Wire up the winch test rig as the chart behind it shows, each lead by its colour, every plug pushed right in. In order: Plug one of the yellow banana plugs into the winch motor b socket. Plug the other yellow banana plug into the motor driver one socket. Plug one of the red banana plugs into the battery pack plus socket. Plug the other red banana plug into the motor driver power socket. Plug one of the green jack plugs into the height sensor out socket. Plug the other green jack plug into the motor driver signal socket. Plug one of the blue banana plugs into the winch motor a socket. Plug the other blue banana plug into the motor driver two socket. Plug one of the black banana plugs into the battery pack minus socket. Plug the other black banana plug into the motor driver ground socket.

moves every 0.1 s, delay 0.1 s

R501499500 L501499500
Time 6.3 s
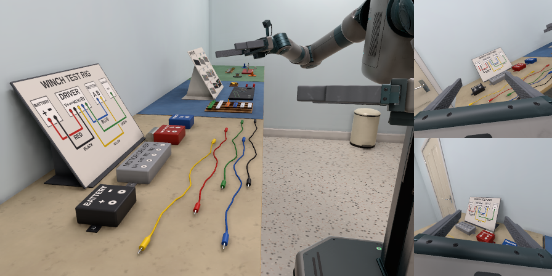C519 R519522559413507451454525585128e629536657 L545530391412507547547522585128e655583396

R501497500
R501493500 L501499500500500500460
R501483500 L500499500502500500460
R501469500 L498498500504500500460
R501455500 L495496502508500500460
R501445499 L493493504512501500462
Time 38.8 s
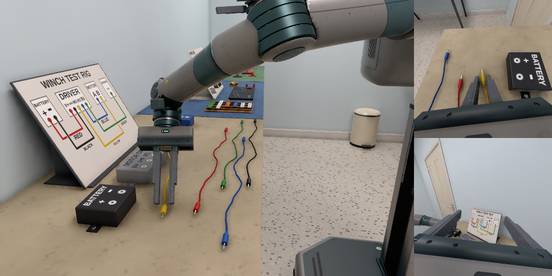C519 R519482559413507451454525585128e615510661 L477595405500579438400500500021e534502398

L501503496
L501501498500500500479
hold
hold
hold
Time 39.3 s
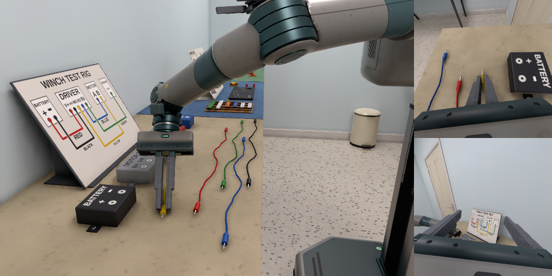C519 R519482559413507451454525585128e615510661 L477597404500579438400500500010e535503397

L501498500
L501496500
L501491500
L501479500500502501500
L501466500500504501500
L499452502500508502500e505472487
L498444504500512505500
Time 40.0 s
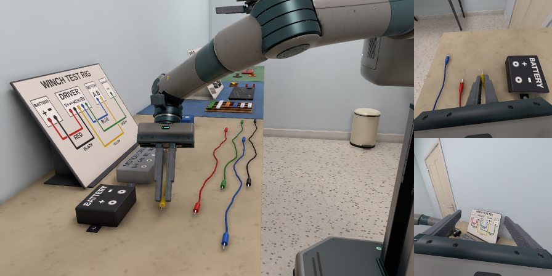C519 R519482559413507451454525585128e615510661 L476590404497579438400499503010e535500395

L495443511501516513500
L493449517504518522500
L489461528511518534500
L488473537519516543500
L488483546531512548500
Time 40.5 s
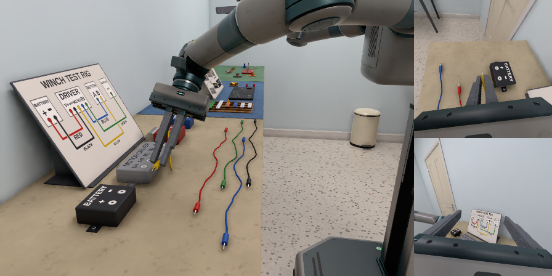C519 R519482559413507451454525585128e616509661 L473571410463576447407472524010e543489383

L489489552540508548500e542526455
L491491555549506543500e541529461
L493492556554505536500
L496493556558504526500
L499494555559504517500
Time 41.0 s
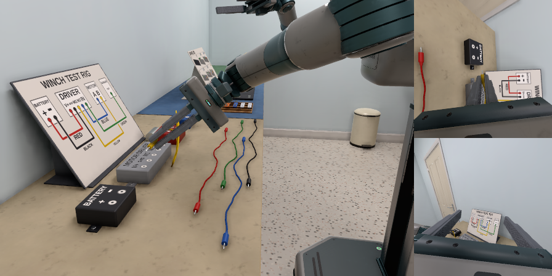C519 R519482559413507451454525585128e615510661 L468567430418557492443418494010e558497366

L500496553560501507500
L501497551560498499500e511523495
L498498549558495492500e502522502
L496499547555493487500e494521509
L492502543547491482500
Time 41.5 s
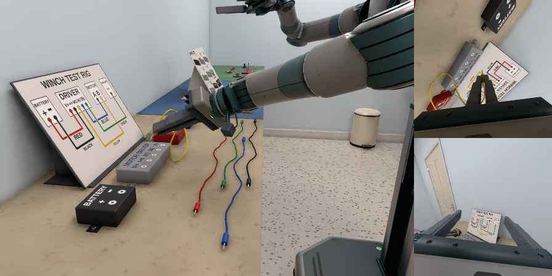C519 R519482559413507451454525585128e615510661 L467565453415541533449452429010e565509362

L488506537537491479500
L488513529524492476500
L489521521513494475500
L494526513505497478500
L498529506501498481500
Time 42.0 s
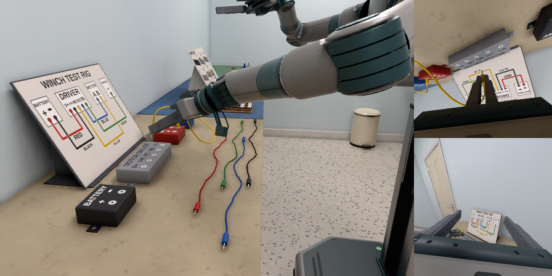C519 R519482559413507451454525585128e615510661 L463571464426554540450495414010e557510369

L501525502499499487500
L501519500
L502512500
L501507500
hold
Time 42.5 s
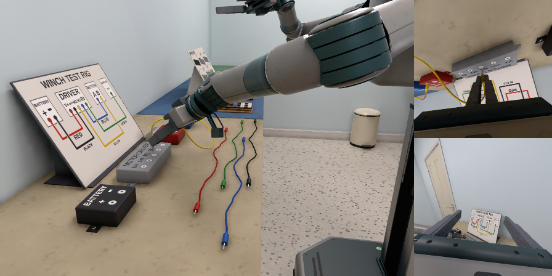C519 R519482559413507451454525585128e615510661 L463579465432562539450500413010e554509372

L501501500
hold
hold
hold
hold
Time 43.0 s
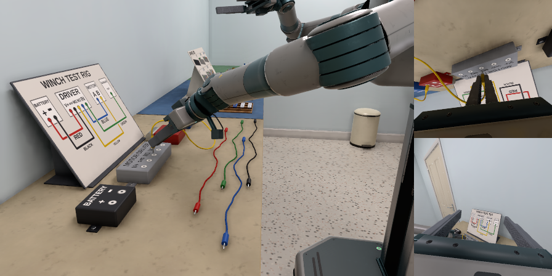C519 R519482559413507451454525585128e615510661 L463580465432562539450500413010e554510372

hold
hold
hold
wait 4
L502499500
L503499501
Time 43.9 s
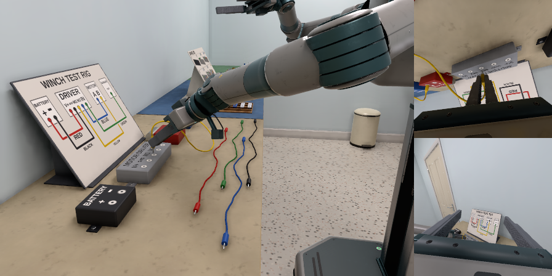C519 R519482559413507451454525585128e615510661 L463580464432562539450500413010e554510372

L503502501
L502505500501500499500
L501509500
L501512500
L501515500e497507505
